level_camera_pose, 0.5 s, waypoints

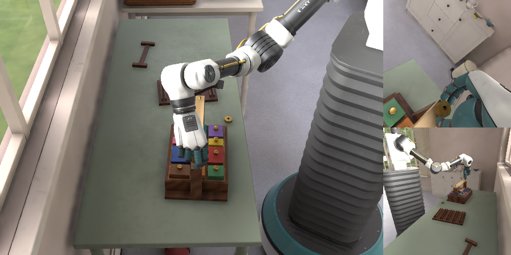R 12 849 751, -1 100 0, 30 0 -95, 27, tips 15 26 125, 24 68 125, 6 68 125, -10 40 66, -21 39 59. Base. Camera 1030, 0 70 71, 100 0 0
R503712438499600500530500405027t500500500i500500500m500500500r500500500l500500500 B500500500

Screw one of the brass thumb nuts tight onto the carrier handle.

R503712438500600500527500404008t501511498i499495499m500494499r500500498l500500499
